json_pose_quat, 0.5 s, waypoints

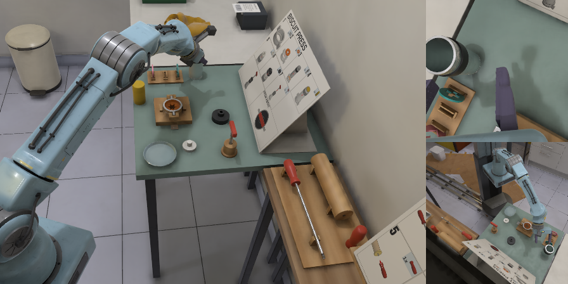R 832 -197 931, 59 -34 -73, -49 -87 0, 72. Base. Camera -205 -443 1690, 67 11 -74, 26 -96 8
{"arm": {"position": [0.832, -0.197, 0.931], "rotation": [0.094, 0.900, -0.236, 0.355], "gripper": 0.072}, "base": [0.000, 0.000, 0.000]}

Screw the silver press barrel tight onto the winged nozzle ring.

{"arm": {"position": [0.854, -0.166, 0.928], "rotation": [0.088, 0.896, -0.208, 0.382]}, "base": [-0.001, 0.000, 0.000]}
